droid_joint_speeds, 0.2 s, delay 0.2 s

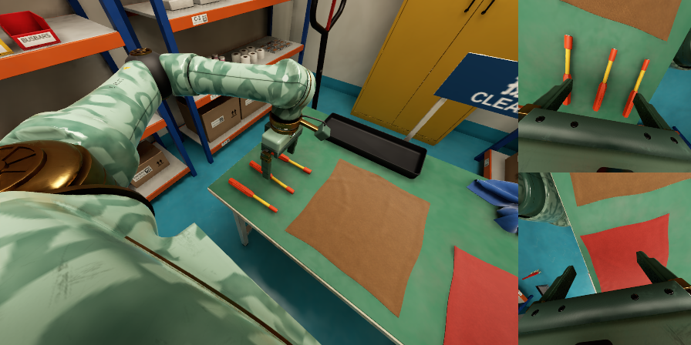R joints 98 73 -77 133 137 -121 11, 382 -301 952, 0 0 -100, 100 1 0, 110. L joints 97 51 -86 119 124 -112 15, 448 208 899, -1 -1 -100, -100 -2 1, 110. Torso joints 241. Base. Head 40 53. Camera 166 48 1267, 47 39 -80, 64 -77 0

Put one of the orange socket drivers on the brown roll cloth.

[0.00, 0.00, 0.00, 0.00, 0.00, 0.00, 0.00, 0.00, -0.10, 0.00, 0.00, -0.01, -0.12, 0.05, -0.07, 0.09, 0.000, 0.000, 0.000, 0.00, 0.00, 0.00]
